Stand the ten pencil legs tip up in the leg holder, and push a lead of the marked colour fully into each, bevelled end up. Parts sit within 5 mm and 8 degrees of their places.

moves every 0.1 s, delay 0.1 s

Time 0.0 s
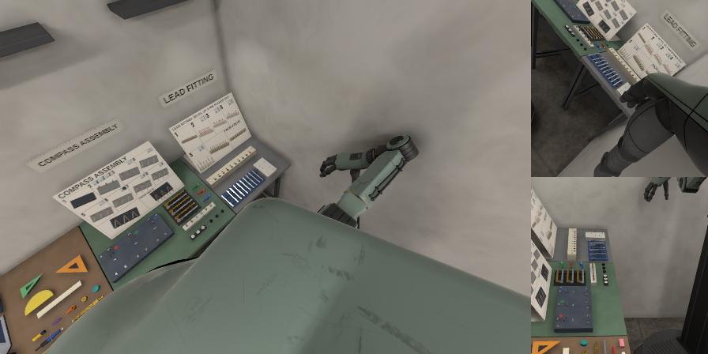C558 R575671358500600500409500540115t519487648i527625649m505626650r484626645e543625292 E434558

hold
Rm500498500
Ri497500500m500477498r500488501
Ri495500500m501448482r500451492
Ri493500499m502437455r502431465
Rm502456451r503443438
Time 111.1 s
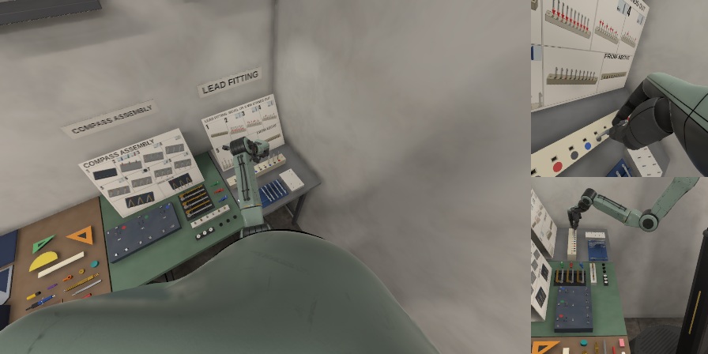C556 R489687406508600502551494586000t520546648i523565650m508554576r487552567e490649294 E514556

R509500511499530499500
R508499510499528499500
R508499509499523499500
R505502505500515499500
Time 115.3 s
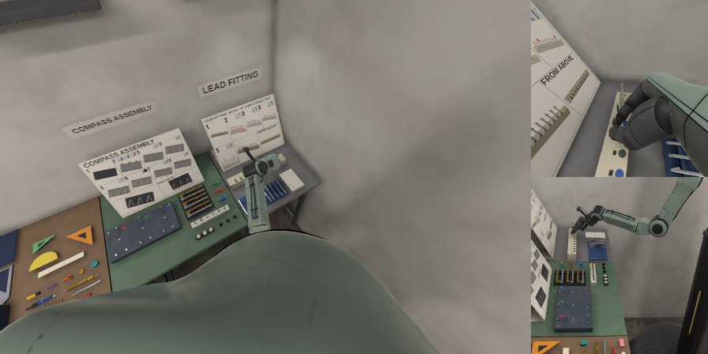C556 R496699411474580554591503541000t521546648i523566650m508554576r487552567e496656279 E514556

Rt500500499i500499499
hold
Rt501501499
Rt501502499i500498499
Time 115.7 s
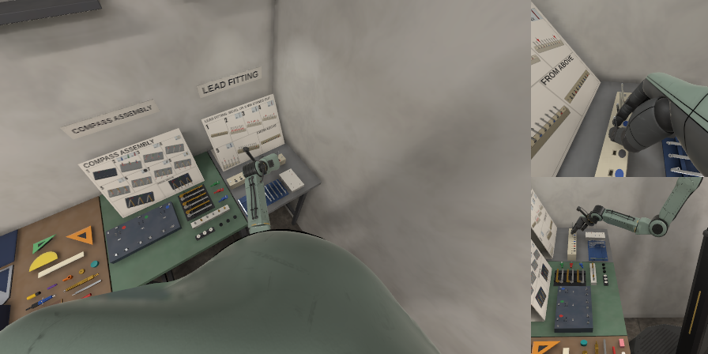C556 R496699411474580554591503541000t521545647i523567649m508554576r487552567e496656279 E514556

Ri500498500
R502499496t499498501i499502501m500499513r500497513
R506499490t499501500i500499499m500499508r500498508
R508500479498500499500t500501500i500499499m500500502r500500501
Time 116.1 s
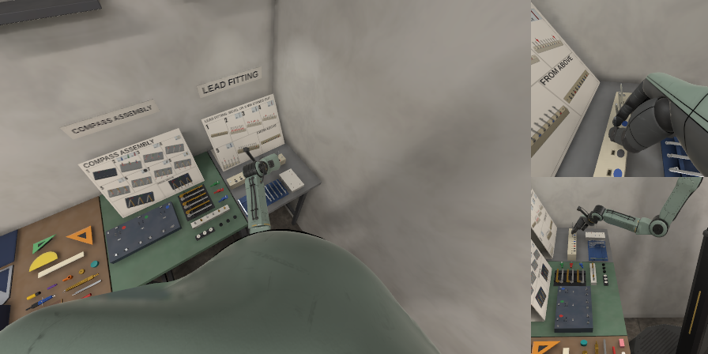C556 R497699410474580554591503541000t521544648i522567650m508552584r487549574e496656279 E514556

R507502467496499499500t500499500i500502500m500500497r500501495
R504505457495498499500m500500501r500499500
R502508452493497498500t499498501i499504501r500499505
R500509451492497497500m500500503r500499506
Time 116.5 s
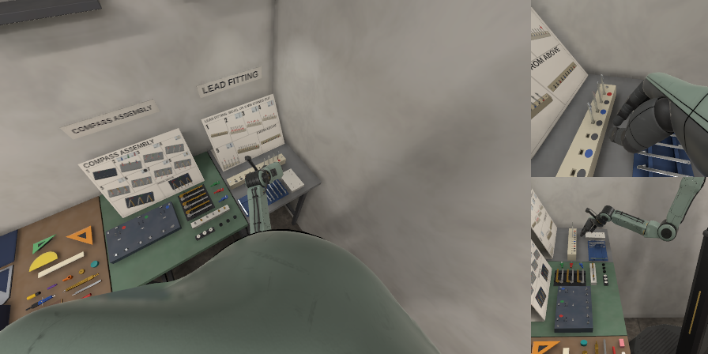C556 R499701394474584548591504542000t520543648i522568649m508552584r487549573e498660267 E514556

R498509451491497497500t499499501m500500503r500500504
R498510455492497498500r500500503
R499512461493497498500m500500503
R500515472495497499500
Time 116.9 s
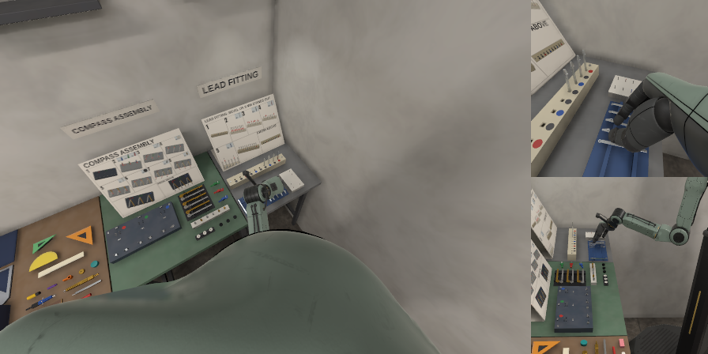C556 R499705373476590537589505545000t519542649i521570650m508552587r487549579e499662251 E514556

R500516487497499500500
R500512496m500500501
hold
R500501500
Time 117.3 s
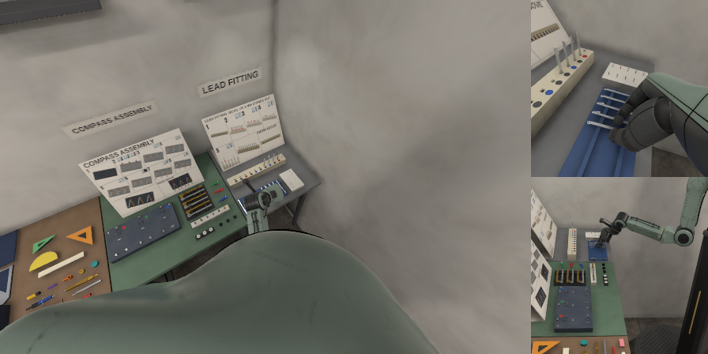C556 R499711367476591533588506546000t519542649i521570650m508552589r487549580e500662245 E514556

hold
hold
R500501500
R499503501
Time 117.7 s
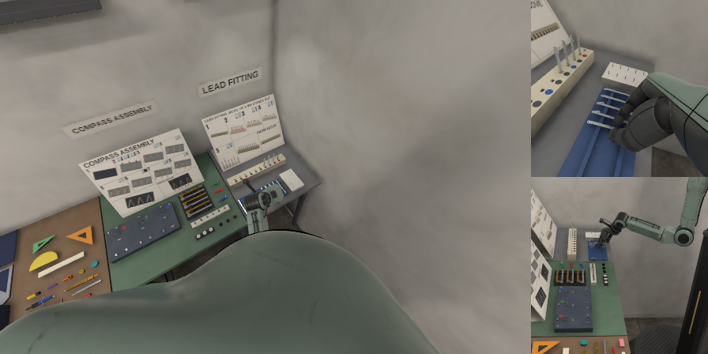C556 R499711367476591533588506547000t519542649i521570650m508552590r487549580e500662245 E514556

R499505500
R499506499
R499506499
R499507499
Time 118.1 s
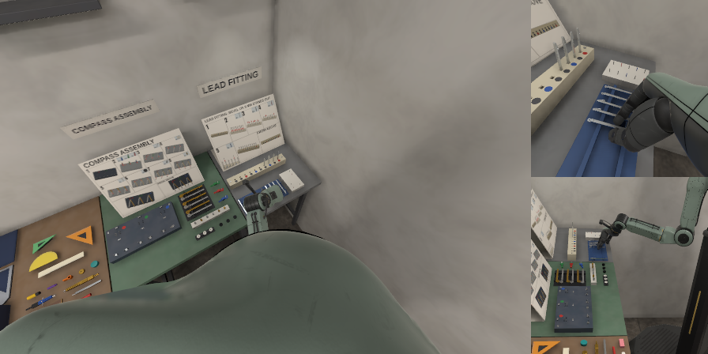C556 R499713367476591533588506547000t519542649i521570650m508552590r487549580e500662245 E514556

R499505500
hold
Ri500501501
Rt500503500i500500501
Rt500506500i500497501
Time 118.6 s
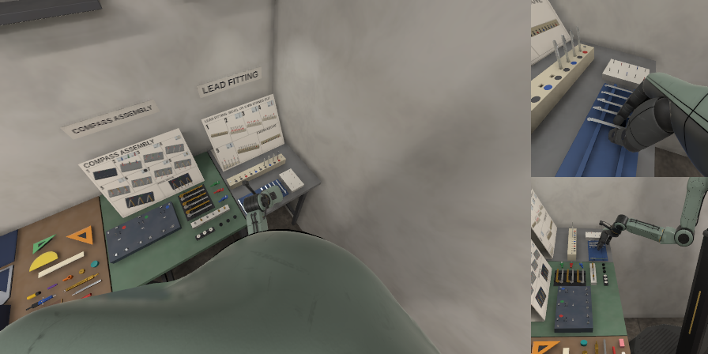C556 R498714367476591534588506546000t519542649i522570650m508552590r487549580e500662245 E514556

Ri500495500
Rt500505500i501494500
Rt501503499i501496499
Rt501507497i501493497m500500497r500500498
